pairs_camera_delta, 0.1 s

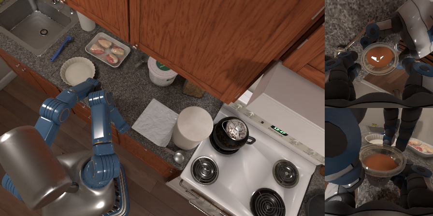R -391 -22 1537, -66 -64 39, 74 -61 26, 46, tips 0 -34 115, 15 36 117, -16 32 116. L -392 -45 1497, -5 37 93, 14 92 -36, 78, tips 0 52 116, 15 -49 118, -15 -49 118. Camera 1534, 11 -37 -92

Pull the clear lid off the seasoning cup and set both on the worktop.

R: position x=+0 y=+0 z=+0 grip=-15 thumb thumb_x=+0 thumb_y=+20 thumb_z=-8 index index_x=-2 index_y=-21 index_z=-7 middle middle_x=+1 middle_y=-15 middle_z=-5 | L: position x=-1 y=+1 z=+3 rotation rx=+0.0 ry=+0.0 rz=+0.0 grip=+1 thumb thumb_x=+0 thumb_y=+0 thumb_z=+0 index index_x=+0 index_y=+0 index_z=+0 middle middle_x=+0 middle_y=+0 middle_z=+0
